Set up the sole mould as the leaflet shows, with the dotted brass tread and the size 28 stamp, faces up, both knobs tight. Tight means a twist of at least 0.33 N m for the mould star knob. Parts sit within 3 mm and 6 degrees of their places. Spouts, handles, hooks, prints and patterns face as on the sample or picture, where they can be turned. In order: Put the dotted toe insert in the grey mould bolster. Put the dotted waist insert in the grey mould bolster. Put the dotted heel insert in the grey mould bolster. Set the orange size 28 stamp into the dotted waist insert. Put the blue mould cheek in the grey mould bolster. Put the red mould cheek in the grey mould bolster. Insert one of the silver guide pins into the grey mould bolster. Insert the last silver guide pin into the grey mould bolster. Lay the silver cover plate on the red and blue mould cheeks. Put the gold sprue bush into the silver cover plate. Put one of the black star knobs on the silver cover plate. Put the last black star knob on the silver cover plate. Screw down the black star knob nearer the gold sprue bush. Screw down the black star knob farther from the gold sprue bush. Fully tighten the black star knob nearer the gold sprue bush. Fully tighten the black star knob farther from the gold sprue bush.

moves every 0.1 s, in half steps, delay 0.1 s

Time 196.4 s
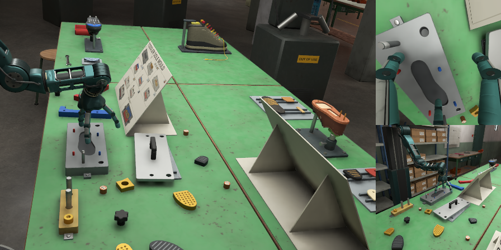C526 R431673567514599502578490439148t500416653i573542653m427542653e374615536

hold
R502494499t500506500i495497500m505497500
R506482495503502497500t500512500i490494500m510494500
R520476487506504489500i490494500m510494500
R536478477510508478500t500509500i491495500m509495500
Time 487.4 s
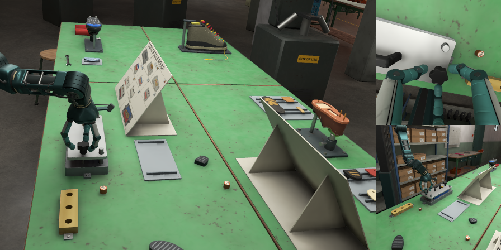C526 R430663520500600499506499400050t500467652i529517653m471517652e365603513

R503498501501402502500t500504500i495497499m504498500
R501498502500412500500t500504500i495497500
R498500501500446500500t500504500m504498500
Rt500504500i497498500m504498500
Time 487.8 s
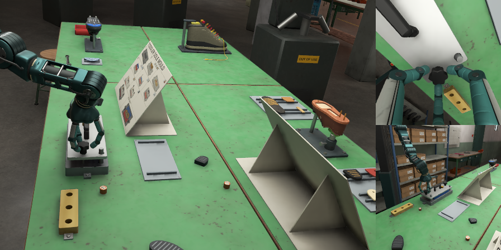C526 R431662520500600500566500424041t500471652i524514652m474515652e378588514

R500500500500498500500t500504500i496498500m504498500
Rt500504500i496497500m504498500
Rt500504500i496498500m499500500
R500500500500510500500t500504500i500500499
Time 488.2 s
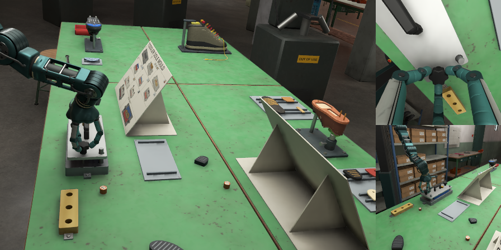C526 R430662520500600500568500427034t500475652i522513653m477513653e380585514

R500500500500544500500t500505498i492496496m508496497
R500502500500578500500t500512495i483490492m518489492
R499500498500596500500t500515493i479488489m523487489
R497500499500598500500t500517492i477487488m524486487
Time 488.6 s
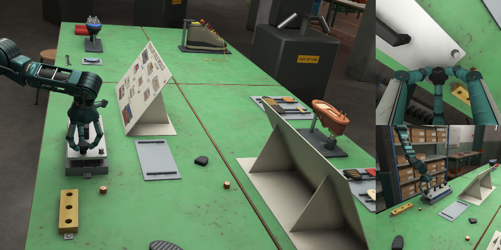C526 R431663520500600499535499406032t500477652i520512652m478513652e374593513

R498500501500598500500t500519491i475486486m526485486
R498500501500598500500t500520490i474485484m526485484
R496498502499598498500
R496498502499598498500m526485485
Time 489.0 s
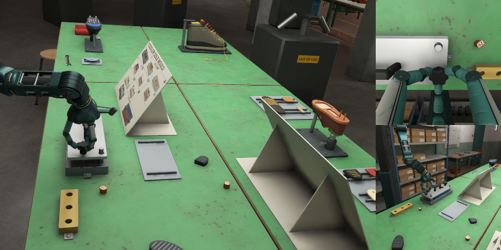C526 R431663520499600500464499407031t500477652i520512652m478513652e361605514

R496498502500598500500
R496498502500598500500t500514494i481489491m519489491
R496498502499598498500t500504499i494497498m506497498
R497498503499588498500t500499500i501500500m499500500
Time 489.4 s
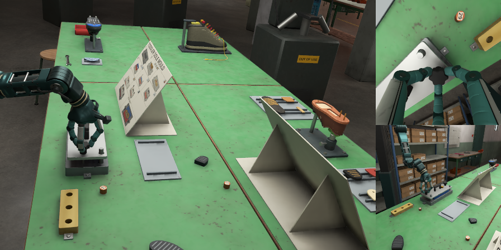C526 R431663520499600500411499454031t500477652i520512652m478513652e351613518

R497498503499554498500t500499500i501501500m499501500
Rt500498499i501501499m498501499
Rt500498499i501500499
Rt500494499i505503499m494503500
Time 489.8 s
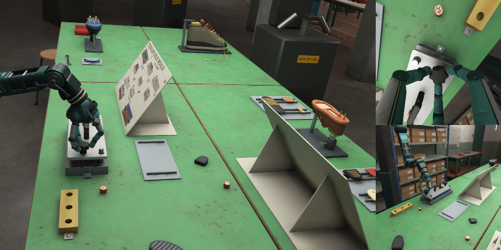C526 R430662520501600501401501485036t500474652i524514653m477513652e347615520

Rt500493501i506503500m495503501
R500500500
hold
R500500500500476500500t500499500i501500500
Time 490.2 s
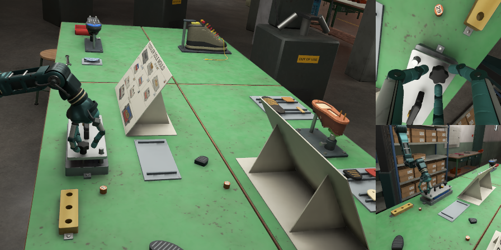C526 R430663520500600500401500485049t500467653i529517652m472516652e348615521

R500500500499436503500
R499500498499410503500
R501500497500404500500
R502500499502402499500
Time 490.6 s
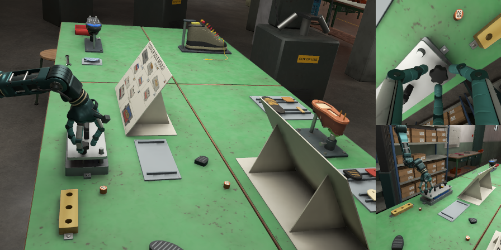C526 R430663520499600499425499434049t500467652i529517652m472516652e352612517

R502500499502402499500
R502500499500402500500
R500500500500402500500
R500498500500402500500
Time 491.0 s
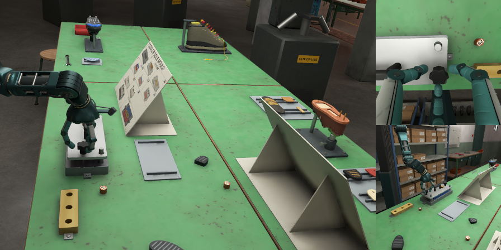C526 R430663520500600499488499401049t500467652i529517652m472516652e363604514

R502498499500404500500m501500500
R503498501500404500500t500505500i496498500m504497500
R501500502500402500500
R498500501501426502500t500505500m504497500
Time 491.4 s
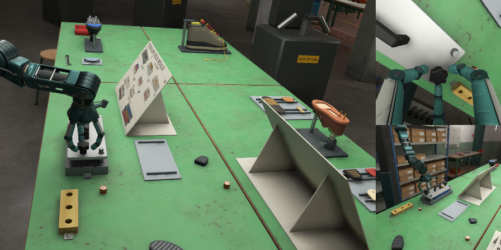C526 R431663520501600499548499413046t500469652i528516652m473515653e373594513

R499500503501466502500t500505500i496498500m504497500
Rt500505500i496498500m504497500
Rt500505500m501500500
Rt500505500i496498500
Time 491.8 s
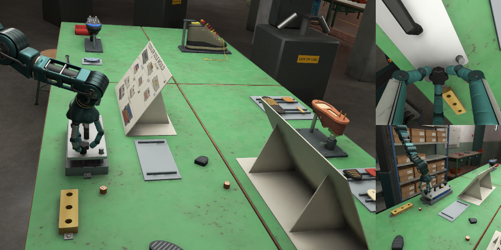C526 R430663520500600500568500427036t500475652i523513652m477513653e380585514

R500500500t500500499i496498500
R502500499500526500500t500505498i495497498m507496497
R502500499500564500500t500512494i486492493m517490492
R499500498500590500500t500517493i482490490m522487489
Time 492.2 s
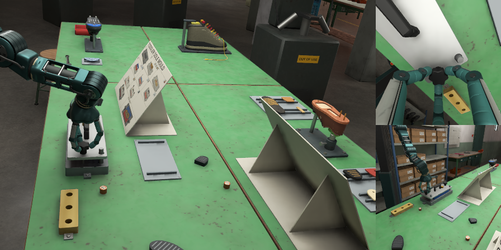C526 R431663520500600500551500414032t500476652i521512652m477513652e376591514

R497500499499596498500t500518492i481489490m523486488
R497500499500598500500t500520491i479488488m525485486
R498500501500598500500t500521490i476486486m527484485
R498498501500598500500
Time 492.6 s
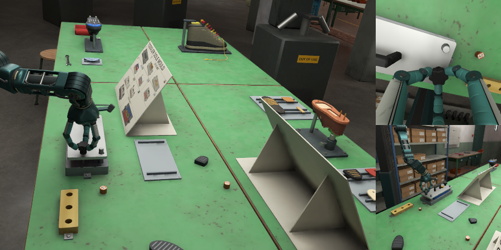C526 R431663520499600500491500400031t500477652i520512652m478513652e366602513

R496498502499598498500m527484484
R496498502499598498500
R496498502500598500500i477487486m525485485
R496498502500598500500t500510496i488493495m513492494
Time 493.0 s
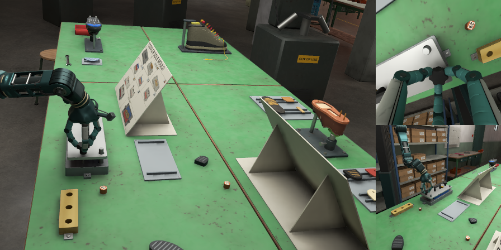C526 R431663520499600500421500439031t500477652i520512652m478513652e352612517

R497498503500596500500t500500499i500500501m500500501
R497498503499572498500t500499500i501500500m499500500
R497498503497534499500t500499500i501501500m499501500
Rt500498500i501500499m498501499
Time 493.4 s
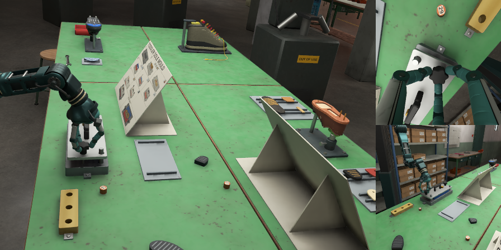C526 R431662520500600501401501483035t500475652i523513653m477513653e348614520

Rt500498500i501501499m497502500
R500502500t500492500i505503499m495503500
R500502500500500500500t500493500i506504499
Ri505503500
